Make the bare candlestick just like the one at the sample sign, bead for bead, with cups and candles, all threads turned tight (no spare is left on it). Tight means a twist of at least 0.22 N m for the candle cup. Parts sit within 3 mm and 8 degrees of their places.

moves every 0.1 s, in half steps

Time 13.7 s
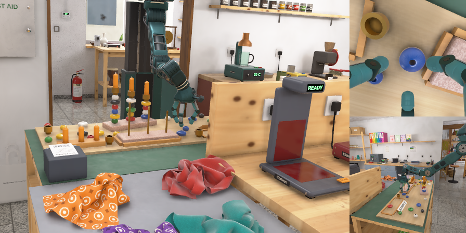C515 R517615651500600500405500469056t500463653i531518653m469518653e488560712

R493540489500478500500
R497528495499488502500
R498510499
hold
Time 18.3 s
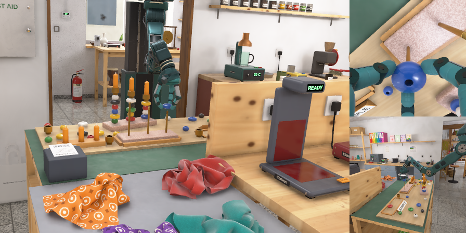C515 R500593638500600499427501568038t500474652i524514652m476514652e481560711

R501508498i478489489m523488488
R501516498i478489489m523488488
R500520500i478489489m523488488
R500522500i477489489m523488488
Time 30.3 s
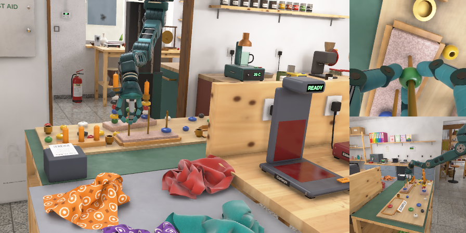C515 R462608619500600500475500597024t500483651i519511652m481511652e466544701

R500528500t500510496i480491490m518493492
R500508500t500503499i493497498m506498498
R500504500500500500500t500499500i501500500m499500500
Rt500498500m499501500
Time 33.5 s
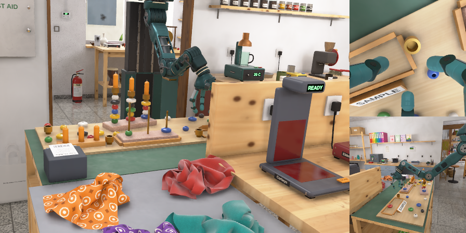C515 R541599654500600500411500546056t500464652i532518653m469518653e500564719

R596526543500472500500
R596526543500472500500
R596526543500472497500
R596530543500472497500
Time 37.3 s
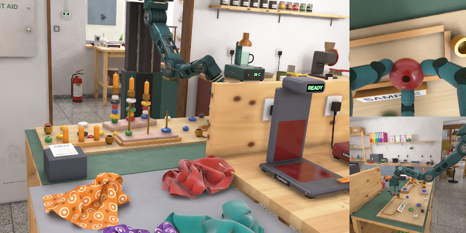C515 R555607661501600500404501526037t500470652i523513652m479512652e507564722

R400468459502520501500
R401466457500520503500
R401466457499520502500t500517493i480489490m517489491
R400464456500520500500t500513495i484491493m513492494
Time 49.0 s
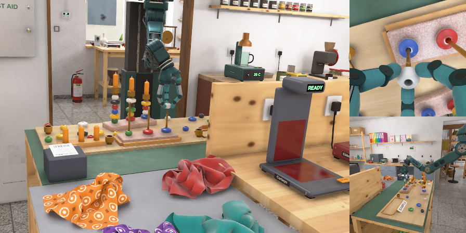C515 R500592638500600500405500532023t500481652i517510651m481511652e480555707

Ri480490489m522486487
R500502500i480490489m522486487
R500506497i480490489m522486487
R501512496i480491489m522486487
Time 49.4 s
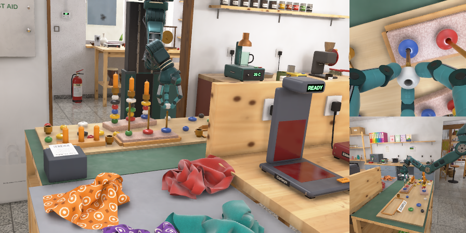C515 R500593638500600499405500532023t500481652i517510651m481511652e480555707

R501516498i480491489m522486487
R500520500i480491489m522486487
R500528500i480491489m522486487
R500534500i480491489m522486487
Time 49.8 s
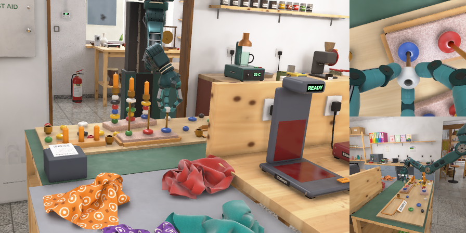C515 R500597637500600499405500532023t500481652i517510651m481511652e480556707

R500544500t499516492i480491489m522486487
R500552500t499516492i480491489m522486487
R500558500t499516492i480491489m522486487
R500556500500500500500i480491489m522486487
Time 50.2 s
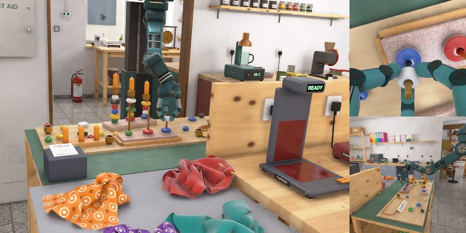C515 R500608637500600500405500532023t500481652i517510651m481511652e480557709

R500540500i480491489m522486487
R500520500t499512495i485493492m517489491
R500508500t500504499i495498498m506496498
Rt500499500i501500500m499500500
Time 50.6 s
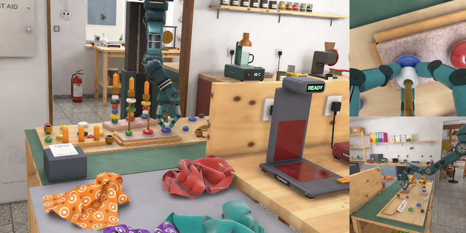C515 R500614637500600500405500532024t500481652i517510652m481511652e480558709

hold
Rt500499500i501501500m499501500
R500502500t500498500i502501500m499501500
Rt500493500i505503500m496503500
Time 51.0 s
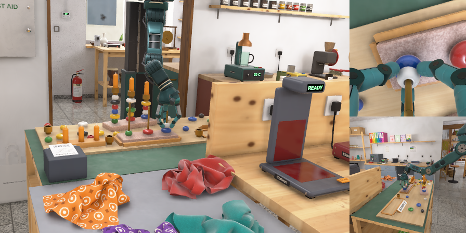C515 R500614637500600500405500532028t500479652i519511652m479512653e480558709

Ri505503500
hold
Rt500498500m499500500
R500480500500502500500t500495500i504502501m496502500
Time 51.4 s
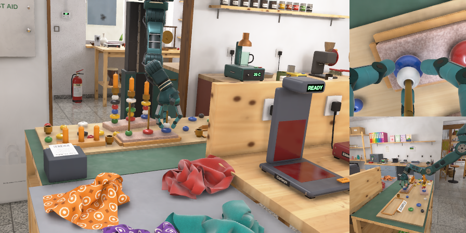C515 R500614637500600500405500532040t500472652i524514652m475514653e480558709

R500448500500506500500t500492500i507504501m493504500
R500418500500508500500t500493500
R502400501500510500500
R502390501500510500500
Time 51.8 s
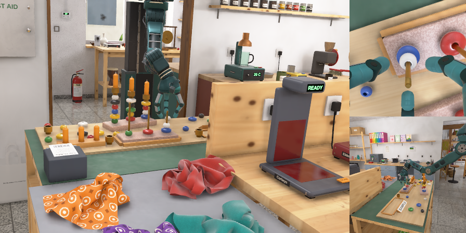C515 R500602637500600499407500536054t500465652i530517653m469518653e480557708

R500388500502510501500
R500388500502508501500
R502388501
R505388504501504498500
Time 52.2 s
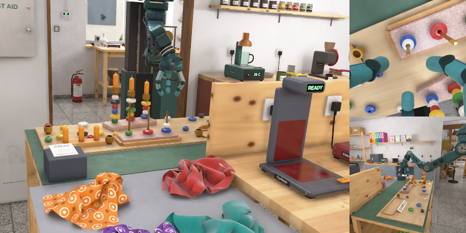C515 R500578637500600499409500542056t500464652i531518653m468518653e480549703

R512390507501508498500
R529404521502514501500
R553424537502520501500
R563458543502522501500
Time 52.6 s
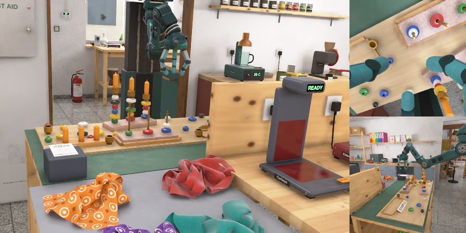C515 R506555642500600500414500551056t500464652i531518653m468518653e485542700

R561494539500522500500
R544512528500516500500
R520510513
hold
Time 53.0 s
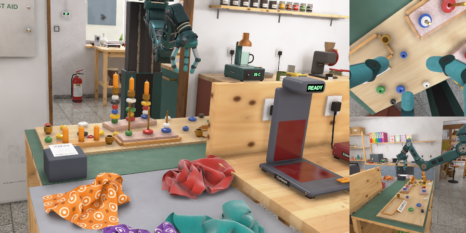C515 R515555648500600499420500560056t500464652i531518653m468518653e492546703

hold
hold
B500500498
B500500494
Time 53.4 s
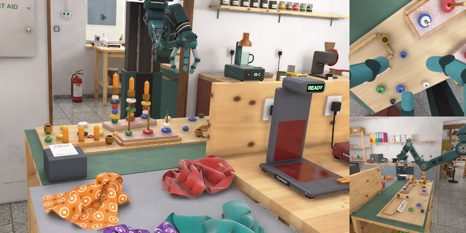C515 R515555648500600500420500560056t500464652i531518653m468518653e491546703

B500500487
B500500479
R496500499 B500500471
B500500464
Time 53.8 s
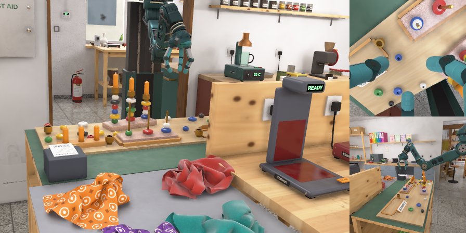C515 R507555645500600500424500564056t500464652i531518653m468518653e486546701

B500500458
R500498500500502500500 B500500452
B500500446
R498500499 B500500440
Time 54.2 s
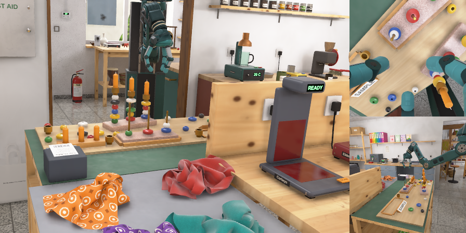C515 R486555641500600500434500575056t500464652i531518653m468518653e473545700

R497500500 B500500434
B500500430
B500500426
R499500502 B500500422
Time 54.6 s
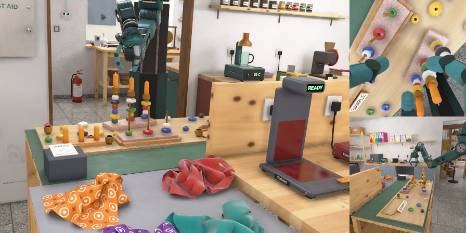C515 R454555641500600500450500587056t500464652i531518653m468518653e454545701

B500500419
B500500417
B500500415
B500500413
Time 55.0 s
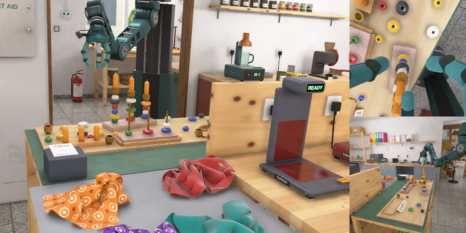C515 R418555649500600500472500596056t500464652i531518653m468518653e432546707

B500500412
B500500412
B500500412
B500500413
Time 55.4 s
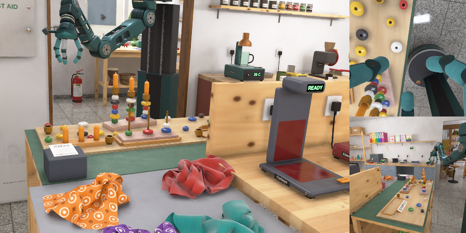C515 R382555667500600500497500600056t500464652i531518653m468518653e410546719

R500500500 B500500415
B500500418
B500500421
B500500424
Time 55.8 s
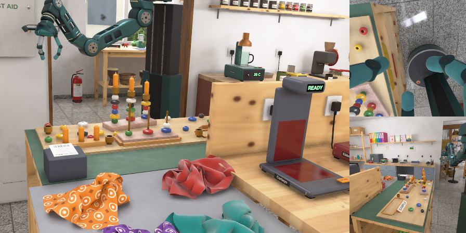C515 R354555691500600500522500598056t500464652i531518653m468518653e394546735

B500500428
B500500433
B500500439
B500500444
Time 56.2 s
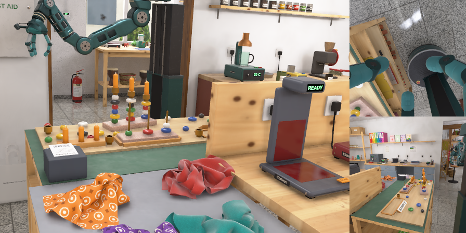C515 R337555713500600500538500592056t500464652i531518653m468518653e384546751

R501500498 B500500449
B500500455
R501500498 B500500462
B500500470
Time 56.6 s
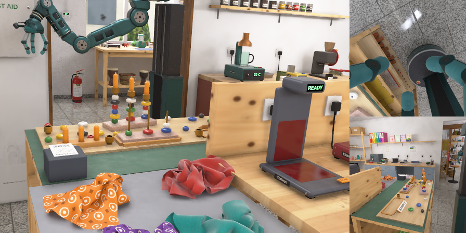C515 R327555733500600500551500586056t500464652i531518653m468518653e378546763

B500500477
R502500497 B500500484
R501500496 B500500490
B503500497
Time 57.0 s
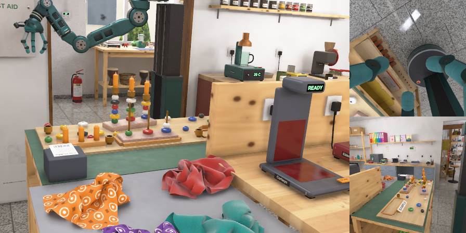C515 R323555741500600500557500582056t500464652i531518653m468518653e377546768

B514500500
R498500499 B530500501
B545500500
B553500500
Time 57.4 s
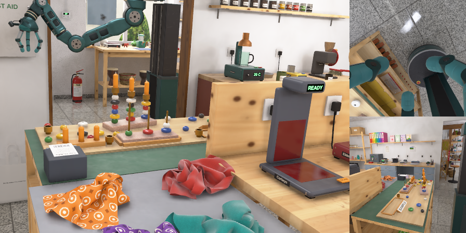C515 R315554738499600500557501582056t500464652i531518653m468518653e367546763

B556500500
B551500500
B540500500
B525500500
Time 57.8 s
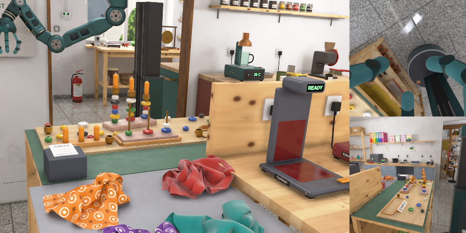C515 R293556728500600500557500582056t500464652i531518653m468518653e348545754

B509500502
B500500507
B498500516
B500500527
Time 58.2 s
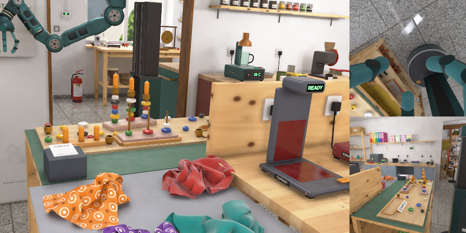C515 R294555725500600500555500583056t500464652i531518653m468518653e347545752

R498502496500498500500 B500500536
B500500545
R499502494 B500500553
R504498498 B500500561
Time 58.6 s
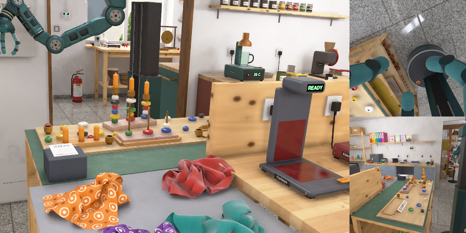C515 R299555710500600500546500589056t500464652i531518653m468518653e351546741

R506496499500500500500 B500500567
R503498500 B500500572
B500500577
B500500580
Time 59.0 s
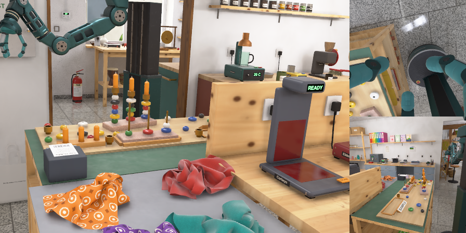C515 R320555680500600500524500597056t500464652i531518653m468518653e361545723

B500500583
B500500584
B500500585
B500500583
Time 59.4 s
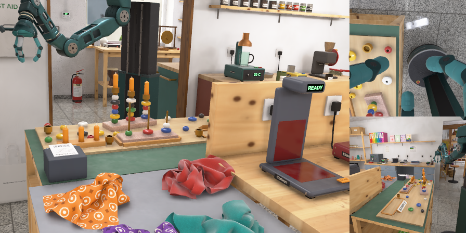C515 R348555655500600500500500600056t500464652i531518653m468518653e377545707

R500500500 B500500581
B500500578
B500500574
B500500568
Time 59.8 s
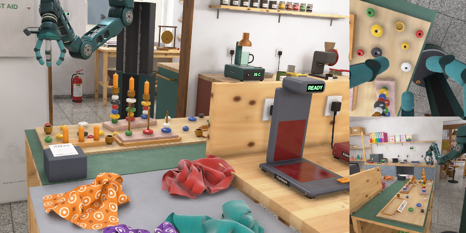C515 R379555638500600500477500597056t500464652i531518653m468518653e396545695

B500500562
B500500554
R497500500 B500500546
B500500537
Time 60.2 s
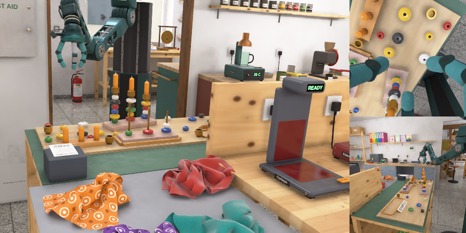C515 R403555630500600500462500592056t500464652i531518653m468518653e411545689

B500500528
B500500518
R496500502 B500500508
hold
